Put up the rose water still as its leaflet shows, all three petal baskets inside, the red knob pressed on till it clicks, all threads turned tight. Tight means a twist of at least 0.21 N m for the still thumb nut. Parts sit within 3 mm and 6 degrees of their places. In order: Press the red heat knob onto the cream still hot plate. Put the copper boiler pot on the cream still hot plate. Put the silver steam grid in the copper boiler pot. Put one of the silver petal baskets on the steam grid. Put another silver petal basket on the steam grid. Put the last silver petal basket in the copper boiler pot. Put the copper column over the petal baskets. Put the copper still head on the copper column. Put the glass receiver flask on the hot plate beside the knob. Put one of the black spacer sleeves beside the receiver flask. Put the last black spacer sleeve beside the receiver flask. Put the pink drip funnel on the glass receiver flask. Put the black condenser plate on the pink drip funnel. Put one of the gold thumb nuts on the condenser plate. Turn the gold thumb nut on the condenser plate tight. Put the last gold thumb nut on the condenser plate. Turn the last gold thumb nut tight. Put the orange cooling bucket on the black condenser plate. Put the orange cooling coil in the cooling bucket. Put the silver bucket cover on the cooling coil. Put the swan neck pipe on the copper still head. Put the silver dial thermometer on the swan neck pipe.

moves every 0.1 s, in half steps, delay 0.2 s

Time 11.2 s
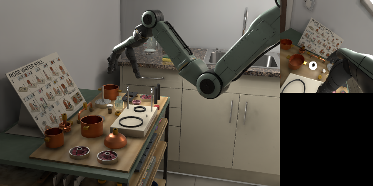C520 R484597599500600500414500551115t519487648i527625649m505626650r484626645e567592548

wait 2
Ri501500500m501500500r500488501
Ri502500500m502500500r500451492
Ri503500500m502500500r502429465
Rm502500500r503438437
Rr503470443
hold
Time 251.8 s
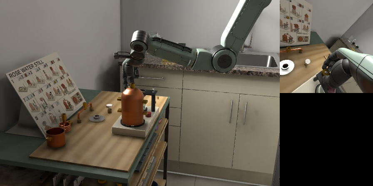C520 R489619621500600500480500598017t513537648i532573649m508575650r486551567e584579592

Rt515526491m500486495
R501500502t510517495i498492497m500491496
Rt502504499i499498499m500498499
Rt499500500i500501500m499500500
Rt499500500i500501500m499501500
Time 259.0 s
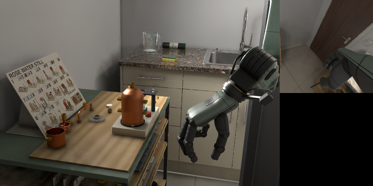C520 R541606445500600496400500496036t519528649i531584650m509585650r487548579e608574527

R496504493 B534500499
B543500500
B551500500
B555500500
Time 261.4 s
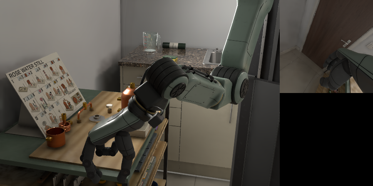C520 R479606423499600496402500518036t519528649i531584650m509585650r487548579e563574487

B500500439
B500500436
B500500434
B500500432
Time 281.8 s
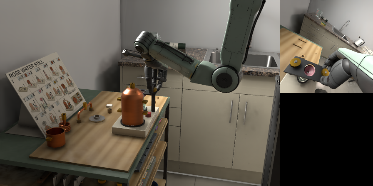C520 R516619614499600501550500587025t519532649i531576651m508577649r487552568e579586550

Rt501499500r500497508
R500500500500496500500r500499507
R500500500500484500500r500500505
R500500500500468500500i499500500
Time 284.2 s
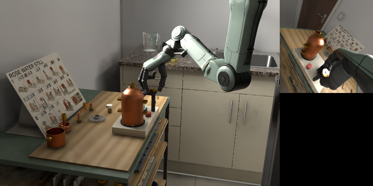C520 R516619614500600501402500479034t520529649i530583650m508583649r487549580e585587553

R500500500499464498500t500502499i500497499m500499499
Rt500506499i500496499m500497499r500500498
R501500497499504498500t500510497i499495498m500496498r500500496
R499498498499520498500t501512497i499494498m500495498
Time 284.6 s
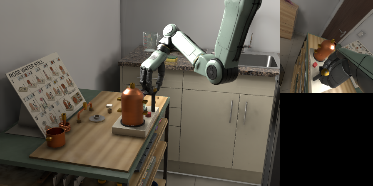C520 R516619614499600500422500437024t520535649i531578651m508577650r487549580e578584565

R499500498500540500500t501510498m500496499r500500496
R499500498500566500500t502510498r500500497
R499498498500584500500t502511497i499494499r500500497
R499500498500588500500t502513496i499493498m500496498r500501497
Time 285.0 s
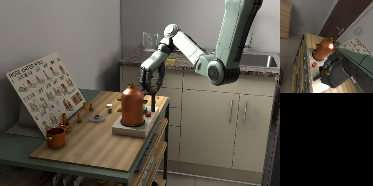C520 R516619614500600500414500449021t519536648i530576650m508575649r487549575e580585562

R499500498501582502500t502515496i499492498m500495498r500501497
R500500500503574501500r500501497
R498500501502570499500t503514496i499493498r500501497
R497498499502566499500r500501497
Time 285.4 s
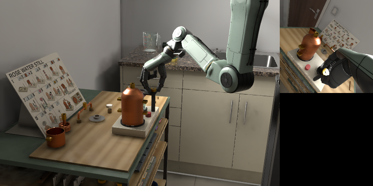C520 R516619614500600499400500510020t519536648i530576650m508575649r487550572e589587546

R500498500503562501500
R500500500503558501500
R498498501502556499500
R498498501500556500500
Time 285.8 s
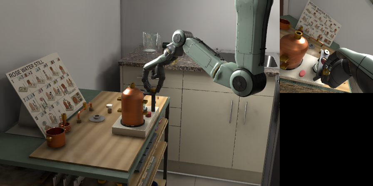C520 R516619614500600499418500557020t519536648i531576650m508575649r487551568e596586537

R498500501500556500500
R498500501500558500500
R501498502500560500500
R501498502500564500500
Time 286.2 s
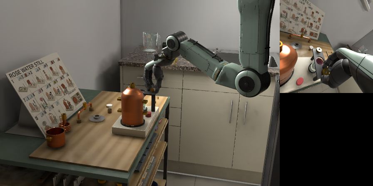C520 R516619614500600500449500586020t520536648i531576650m508575649r487551568e599586537

R498500501499566498500
R498500501499572498500
R501498502499582498500
R501498502499574498500t501507498i499496499m500498499
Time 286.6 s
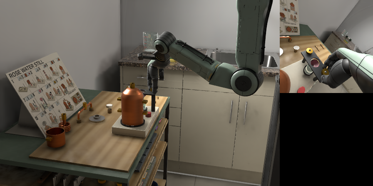C520 R516619614499600500495500600020t520536648i531576650m508575649r487551568e594587543

R499498503499552498500t499500500i500499500m500501500
R501498502499530498500t500499500i500501500
R501498502497514499500m500501500
Rt502500500i500502500m500501500
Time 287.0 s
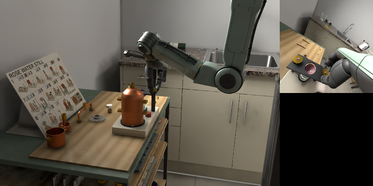C520 R516619614499600501541500591021t519535648i531576650m508575649r487551568e582587549

Ri500502500m500502500
R499502498t501497500i500505500m500505500r500500501
Rt501496499i500505500m500505500r500498506
Rt501495500m500505501r500499506
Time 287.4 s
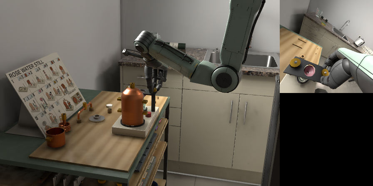C520 R516619614499600500550500587025t519533649i531578650m508577649r487551568e579586550

Rt500498500i500502500r500499507
R500500500500496500500r500499506
R500500500500484500500r500499505
R500500500500470500500r500499504
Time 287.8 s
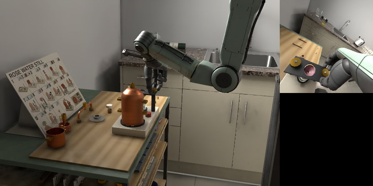C520 R516619614500600500550500587035t520528648i531583650m508583650r487549574e579586550

R502500499500446500500r500500502
R502500499500424500500
R502498499501422502500
R502498499501428502500
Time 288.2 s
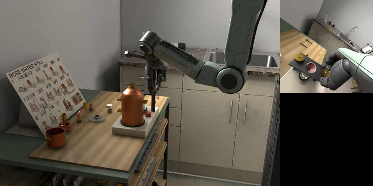C520 R516619614500600500534500594035t520529649i531583650m508583650r487548579e586587547

R500500500501432502500
R498500501501438502500
R500500500501442502500
R502500499501442502500
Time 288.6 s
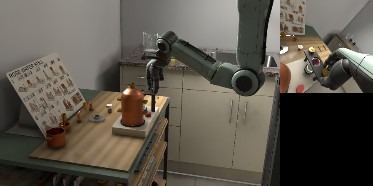C520 R516619614501600499478501597035t520529649i531583650m508583650r487548580e597587540

R500500500501442502500
R501500502500444500500
R501500502500444500500
R500500500500440500500
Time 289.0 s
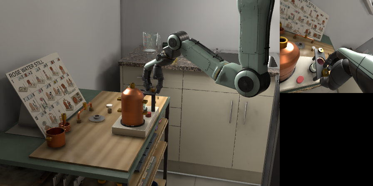C520 R516619614500600500437500578035t520529649i531583650m508583650r487548580e598586536

R500500500500438500500
R501500502498436501500
R501500502498432501500
R500500500500424500500
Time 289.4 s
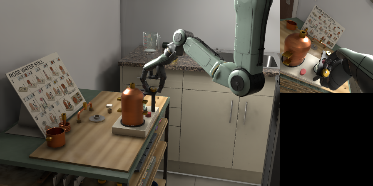C520 R516619614500600500410500543035t520529649i531583650m508583650r487548580e593587540

R498500501499418498500t500502500i500498500m500497500
R498500501499412498500t500505500i500496500m500495500
R501500502499414498500i500496500
R501498502497436499500t500504500i500495500m500495500
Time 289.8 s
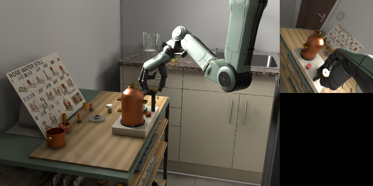C520 R516619614500600501402500481034t520529649i531583650m508583650r487548580e585587553

R500498500497462499500t500504500i500495500
R501500497499484498500t500499500i500501500m501500500
R501500497499502498500t500504499i500499500m500499499r500500499
R499500498499518498500t500510497i499497499m500496498r500500496
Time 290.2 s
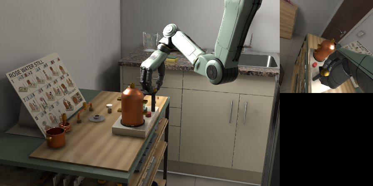C520 R516619614499600500422499437024t520534649i531577650m508577650r487548580e578584565

R499500498499536498500t501515496i499494498m499493497
R499500498500564500500r500500496
R499500498500584500500t502514497i499495499m500493498r500500497
R499500498502588499500r500500497
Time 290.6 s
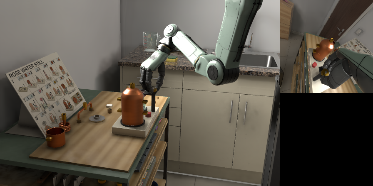C520 R516619614501600500415500447021t519535648i530575649m508576649r487548577e580585563

R499500498503586501500i499495499r500500497
R499500498503578501500r500501497
R499500498501570502500r500501497
R500500500500566500500
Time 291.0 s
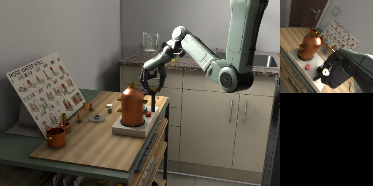C520 R516619614501600499400501508020t519536648i530575650m508576649r487548573e589587547

R500500500502562499500t503514496r500501497
R497500499502558499500
R500500500503558501500
R500500500503558501500r500502499
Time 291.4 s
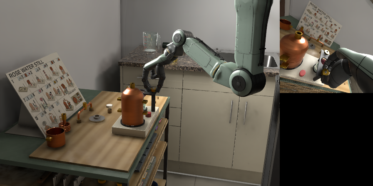C520 R516619614500600499417501556020t519536648i530575650m508576650r487550570e595586538

R498500501500556500500
R498500501500556500500
R498500501500560500500
R498500501499564498500
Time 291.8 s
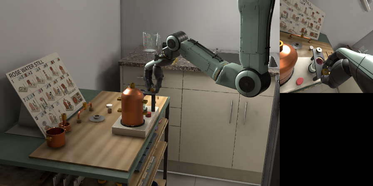C520 R516619614500600500448500586020t519536648i530575650m508576650r487552568e599586537

R498500501499566498500
R499500503499572498500
R499500503499580498500
R498500501499574498500t501508498i500497499m500496499
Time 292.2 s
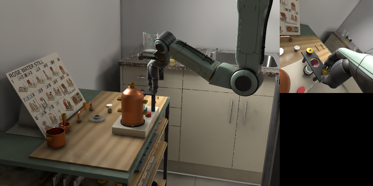C520 R516619614499600500494500600020t519536648i530575650m508576650r487552568e594587543

R501500502499554498500t500501500i500499500m500499500
R501498502499534498500t500499500i500501500m500501500
hold
R500500500t501500500i500502500m500502500
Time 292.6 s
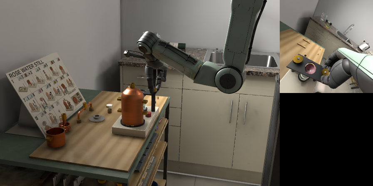C520 R516619614499600501540500591021t519535648i531575649m508576650r487552568e582587549

Rt501500500i500502500
Rt501496500i500505500m500505500
Rt501495500i500505500m500505500r500498505
Rr500499506
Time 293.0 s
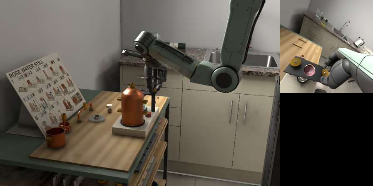C520 R516619614500600500550500587025t519533649i531578650m508578650r487552568e579586550

Rt500498500i500502500m500502500r500499506
R499500498500494500500i500501500m500501500r500499506
R499500498500480500500t500501500r500498505
R500500500498460501500r500498505
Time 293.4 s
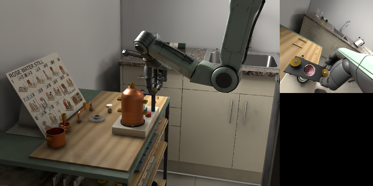C520 R516619614500600500549500587034t520528649i531582650m508583650r487551574e579586550

R503500501498436501500
R502500499501422502500
R502500499501424502500
R500500500501430502500
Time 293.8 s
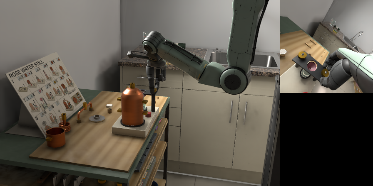C520 R516619614501600499522501598034t520529649i531583650m508583650r487548579e587587547

R500500500501432502500
R500500500501438502500
R500500500501442502500
R500500500501444502500
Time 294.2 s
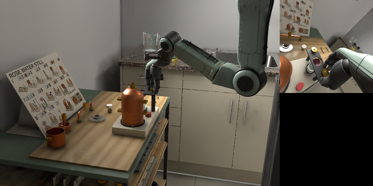C520 R516619614501600499462501592034t520529649i531583650m508583650r487548579e597586540

R500500500501444502500
R500500500501442502500
R501500502500442500500
R501500502500440500500
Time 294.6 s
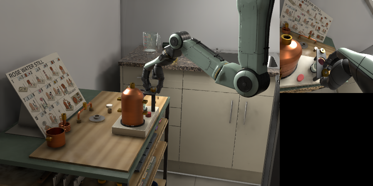C520 R516619614500600500426500567034t520529649i531583650m508583650r487548579e598586536

R500498500500438500500
R500500500498436501500
R500500500497428499500
R501500502499422498500i500501500m500499500
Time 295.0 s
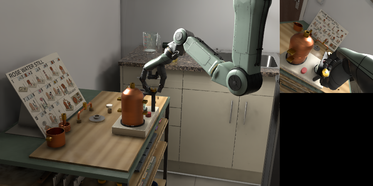C520 R516619614500600501404500527034t520529649i531583650m508583650r487548579e593587540

R501500502499416498500t500504500i500497500m500496500
R500500500499410498500t500505500i500496500m500495500
R500500500497422499500m500495500
R500500500497446499500t500504500i500496500m500495500
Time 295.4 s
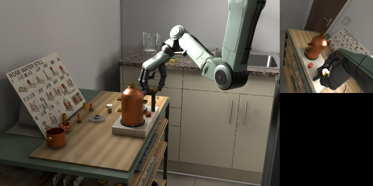C520 R516619614500600501403500474033t520530649i531583650m508582650r487548579e584586554

R500500500499472498500t499499500i500496500
Rt500502499i500501500m500499499
R499500498499508498500t500507498i499499499m500498498r500500498
R499500498500524500500t501512497i499497499m500496498r500500496
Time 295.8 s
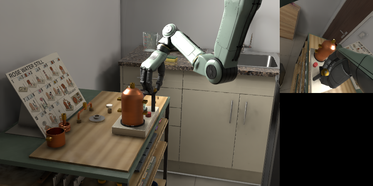C520 R516619614500600500423500437024t520534649i531577650m508576650r487548579e578584565

R499500498500548500500t501513497i499496499m500495498
R501500497500574500500t502514496i500496499r500500496
R501500497500588500500m499495498r500500497
R498498496500588500500t502514497i500495499m499494498r500500497
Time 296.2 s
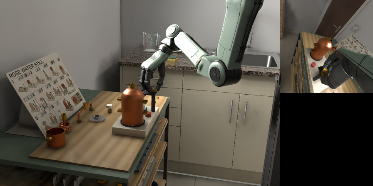C520 R516619614500600500412500452022t519535648i530577649m508575649r487548576e580585561

R498498496502582499500r500501497
R497498499503574501500i499495499r500501497
R497498499503568501500r500501497
R499500498501564502500
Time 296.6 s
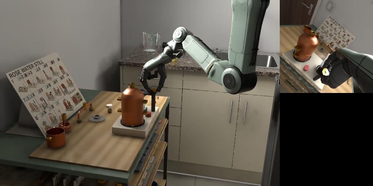C520 R516619614501600499402501521021t519536648i531576649m508575649r487549572e589587545

R497500499501560502500t502514496r500501498
R497498499502558499500
R497498499502558499500
R498500501503558501500r499502499
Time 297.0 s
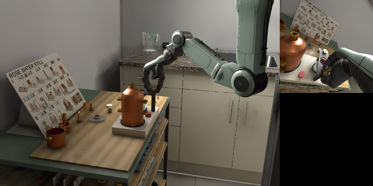C520 R516619614500600499422501563021t519536648i530576649m508575649r487550569e596586537

R498498501503558501500
R498498501500560500500
R498500501500562500500
R499500503500566500500
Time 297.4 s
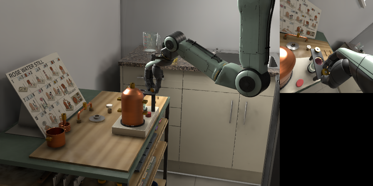C520 R516619614500600500457500590021t519536648i530576649m508575649r486552568e599586537

R499498503500568500500
R499498503501576497500
R499500503501582497500t502512497m500495499
R499498503499568498500t501505499i500498500m500498500
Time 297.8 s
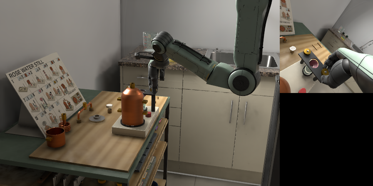C520 R516619614499600500506500600021t520536648i530576649m508575649r486552568e593587543

R499498503499548498500t499500500i500501500m500501500
R501498502500526500500t500499500
Ri500502500
Rt501500500m500501500
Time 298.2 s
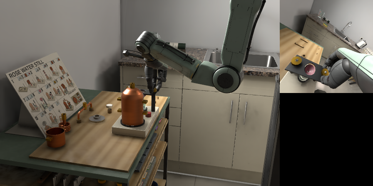C520 R516619614500600500548500588023t518534649i530577650m508576650r486552568e581587549

Rt501499500i500503500m500503500
R498500501t501497499i500504500m500505500
Rt501496499i500503500
Rt500497500
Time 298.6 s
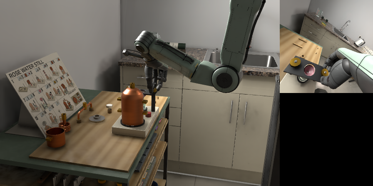C520 R516619614499600500549500587027t519532649i530579650m508578649r486552568e580586550

Ri500501500m500502500r500498505
R499500498500488500500i500501500r501497508
R500500500500474500500m500502500r501497508
R502500499500450500500i500501500r500499506
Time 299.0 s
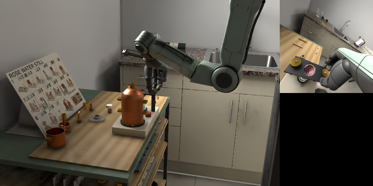C520 R516619614499600500548500587034t519528649i530582650m508582649r486551570e579586550

R502500499500428500500r500499504
R502500499500422500500r500500503
R502498499501426502500
R500498500501430502500r500500501
